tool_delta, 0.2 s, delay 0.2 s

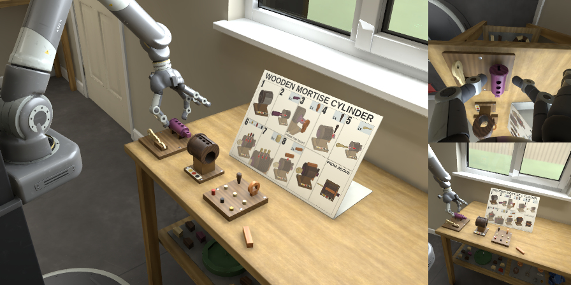R -137 727 1358, 20 96 -18, 81 -6 59, 53, tips 0 -39 175, 30 125 157, 0 37 178, -30 125 157. Camera 1597, 0 52 85, 100 0 0

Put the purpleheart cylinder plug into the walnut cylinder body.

R505499518500500501479t500511500i500500500m500489500r500500500
